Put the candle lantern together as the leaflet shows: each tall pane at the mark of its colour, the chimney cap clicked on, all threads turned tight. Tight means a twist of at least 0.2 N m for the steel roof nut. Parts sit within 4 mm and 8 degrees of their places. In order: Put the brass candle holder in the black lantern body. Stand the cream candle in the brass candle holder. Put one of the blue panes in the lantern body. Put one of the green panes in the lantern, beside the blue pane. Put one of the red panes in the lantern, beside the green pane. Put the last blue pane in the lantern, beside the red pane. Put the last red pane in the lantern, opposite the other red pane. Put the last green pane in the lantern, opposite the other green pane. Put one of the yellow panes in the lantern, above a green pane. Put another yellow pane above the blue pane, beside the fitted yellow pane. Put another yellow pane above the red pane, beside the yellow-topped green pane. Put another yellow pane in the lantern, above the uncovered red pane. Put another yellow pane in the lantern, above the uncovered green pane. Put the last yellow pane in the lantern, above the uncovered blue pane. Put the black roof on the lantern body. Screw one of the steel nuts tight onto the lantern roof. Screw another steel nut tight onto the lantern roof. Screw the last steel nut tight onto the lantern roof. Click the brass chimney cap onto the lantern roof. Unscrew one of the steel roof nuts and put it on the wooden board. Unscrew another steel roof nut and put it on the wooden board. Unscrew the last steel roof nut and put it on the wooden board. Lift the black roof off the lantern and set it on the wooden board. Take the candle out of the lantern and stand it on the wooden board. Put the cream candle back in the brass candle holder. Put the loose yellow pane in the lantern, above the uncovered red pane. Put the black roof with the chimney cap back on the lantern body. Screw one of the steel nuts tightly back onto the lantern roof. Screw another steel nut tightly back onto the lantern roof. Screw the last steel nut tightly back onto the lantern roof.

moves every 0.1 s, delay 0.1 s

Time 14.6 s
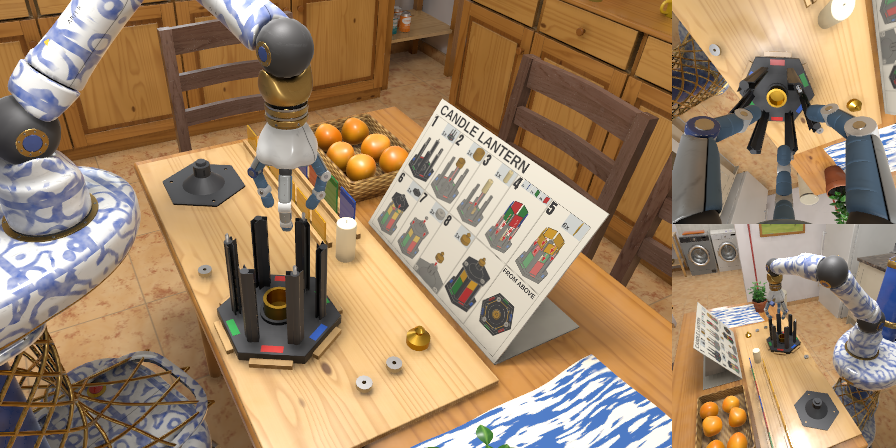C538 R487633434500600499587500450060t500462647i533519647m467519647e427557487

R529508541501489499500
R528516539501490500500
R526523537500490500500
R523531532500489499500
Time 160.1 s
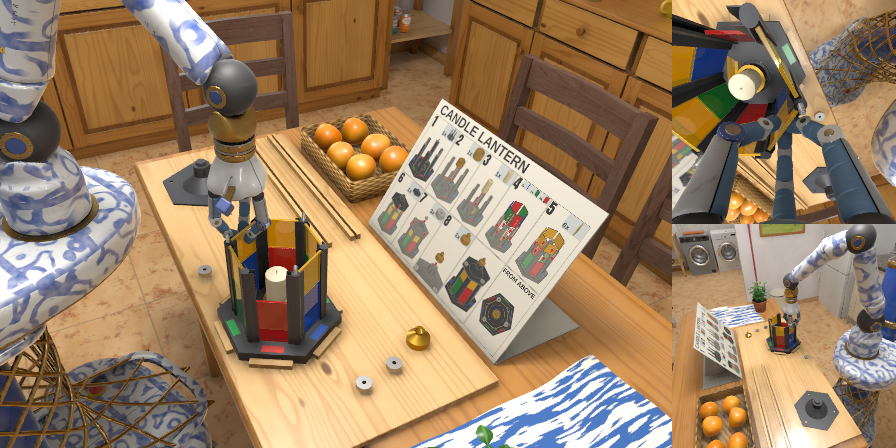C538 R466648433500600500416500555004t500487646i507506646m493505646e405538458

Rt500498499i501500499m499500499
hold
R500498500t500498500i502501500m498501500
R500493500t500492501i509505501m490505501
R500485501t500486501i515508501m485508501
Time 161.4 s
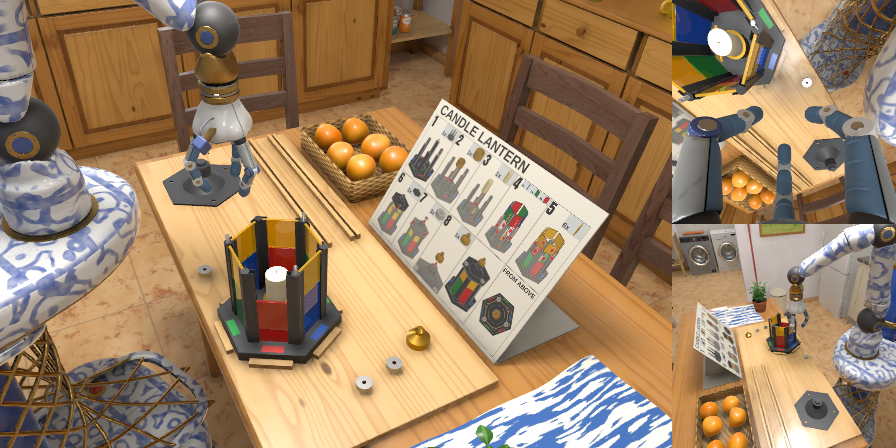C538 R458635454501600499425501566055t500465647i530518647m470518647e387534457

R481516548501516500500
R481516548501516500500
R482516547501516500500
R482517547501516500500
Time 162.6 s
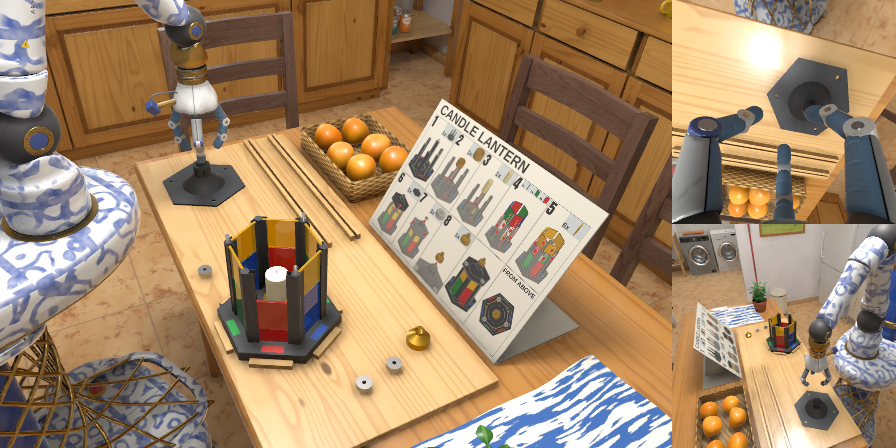C538 R432657516501600499486501599056t500465647i531518647m469518647e392537476

R491518523501503500500
R496514511
R499508504501501501500
hold
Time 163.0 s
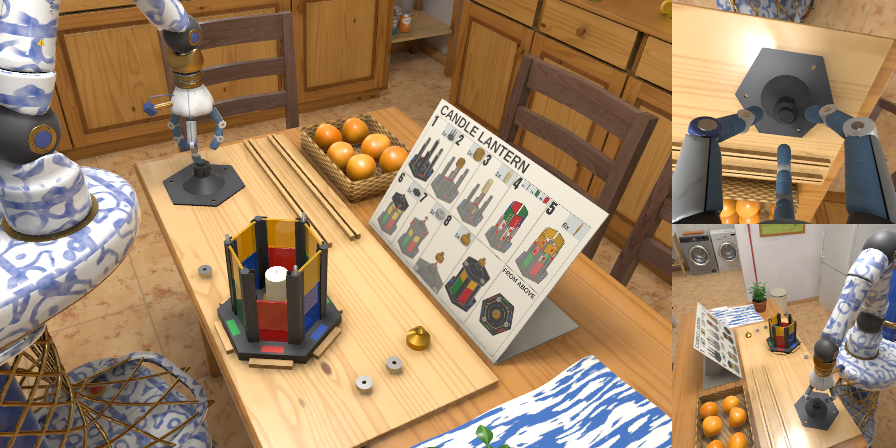C538 R428665527501600499492501600056t500465647i531518647m469518647e396541485

R500500500501500500500
hold
hold
hold
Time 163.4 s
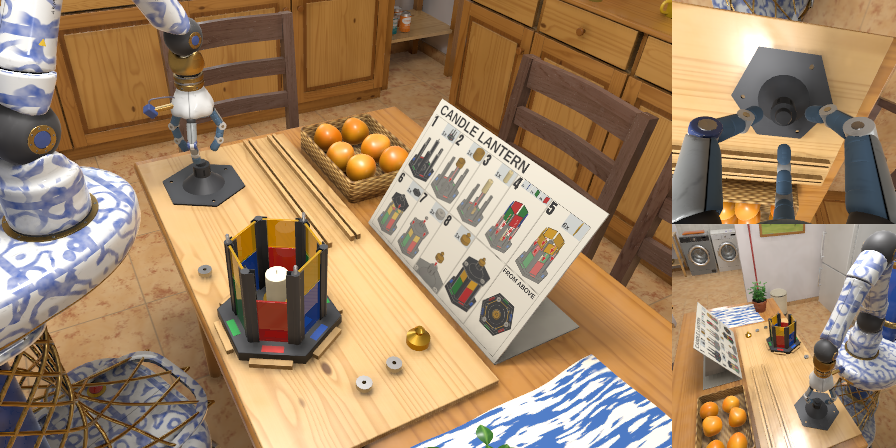C538 R428665528500600500492500600056t500465647i531518647m469518647e396541486

R500505500
R501511500t500503500i498499500m502498500
R502517500t500509500i493496500m507496500
R501521499t500512500i490494500m510494500
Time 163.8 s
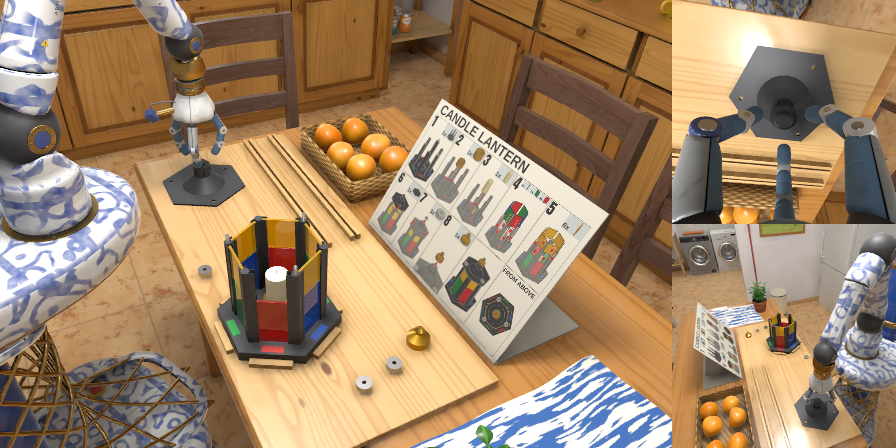C538 R428669528500600500492500600053t500466647i530518647m470517647e398542487

R500519499t500510500i490494500m510494500
R500512500t500507498i490494497m510494497
R500505500t500517492i479488489m521488489
R500502500t500526486i468482479m531482479
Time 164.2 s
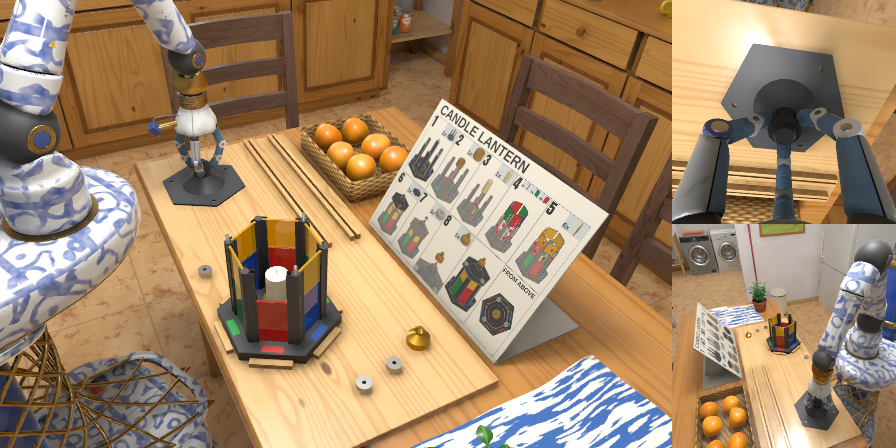C538 R428675528500600500492500600034t500476647i522512646m478512646e401545492

Rt500525487i471484481m529483481
Ri471484481m529483481
Ri470483480m530483480
Rt500525487
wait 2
R501493500
R502484498
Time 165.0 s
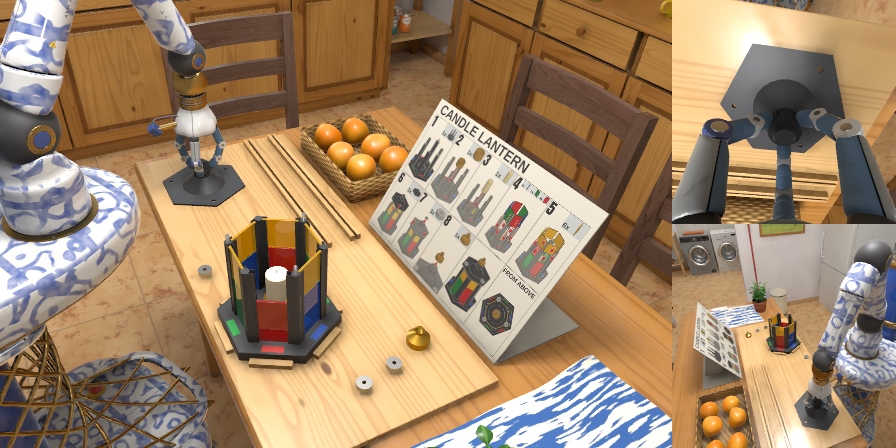C538 R428675527500600500492500600031t500477646i521512645m479512646e402545492

R504472492
R507462484
R513462473
R517466464
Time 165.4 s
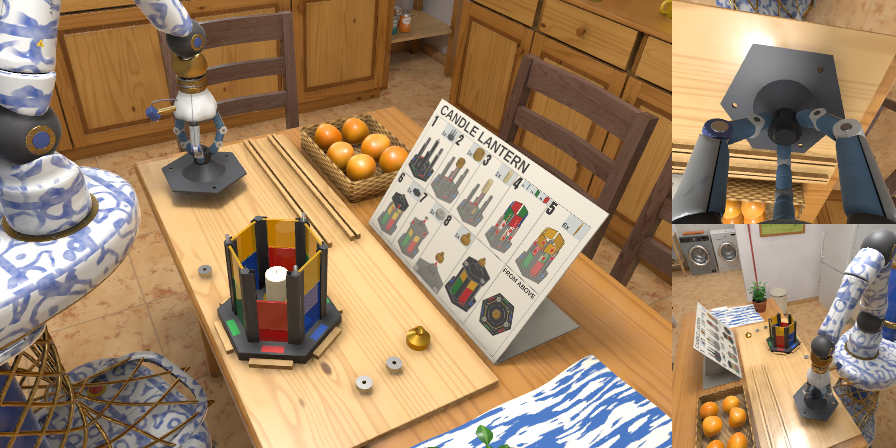C538 R431662522501600500492500600031t500477646i521512645m479512646e397540483

R519469460
R520470458
R520472458
R521472458
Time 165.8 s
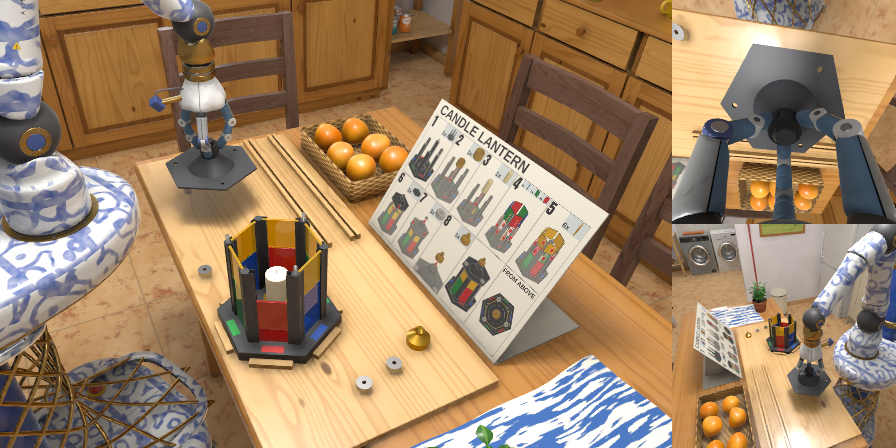C538 R440649505500600501492499600031t500477646i521512645m479512646e390535469

R521471457
R521471457
R521472457
R521472458
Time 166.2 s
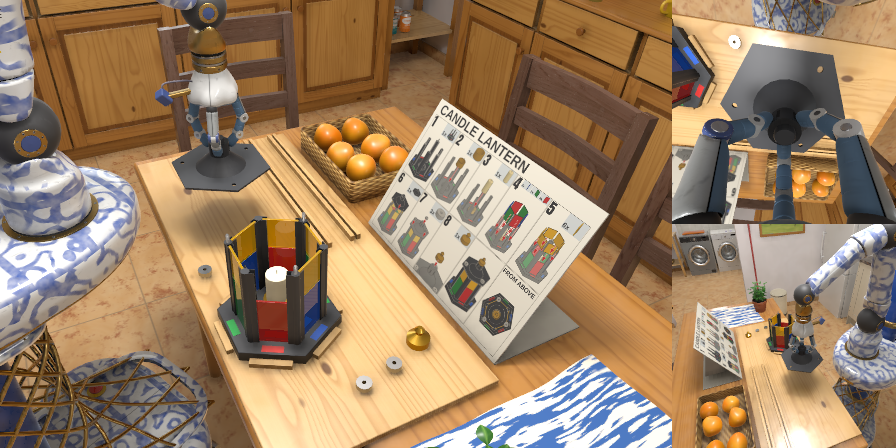C538 R449637486500600501492499600031t500477646i521512645m479512646e385534460

R521473457m530482480
R522476455
R523482453
R524488452
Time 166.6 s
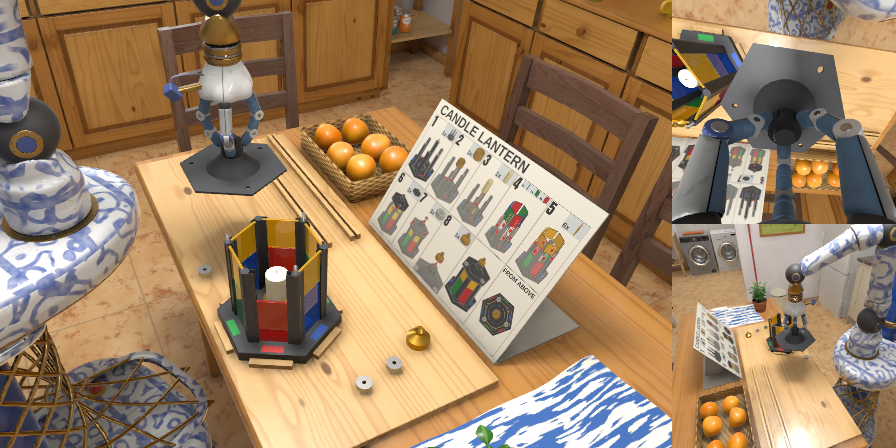C538 R459626467500600501492499600031t500477646i521512645m479512646e384534457

R524493451
R524496450
R524497450
R523498451
